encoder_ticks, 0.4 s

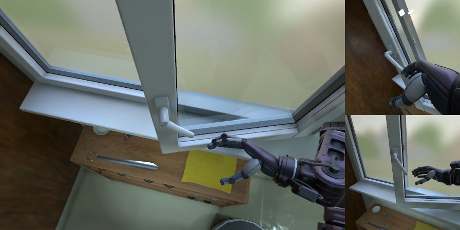R joints 1 95 50 134 64 -78 126, 414 -300 1543, 83 43 -35, 50 -85 16, 64, tips 13 1 104, 18 78 105, 3 78 105, -10 79 102, -23 79 90. Torso joints 874. Camera 471 -182 2023, 13 -39 -91, -97 -23 -4
2059,3128,2622,3577,2780,1164,3480,64,13,1,104,18,78,105,3,78,105,-10,79,102,-23,79,90,874

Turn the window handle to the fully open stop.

2208,3304,2377,3576,2718,1128,3707,64,13,1,104,18,78,105,3,78,105,-11,78,102,-24,80,90,873
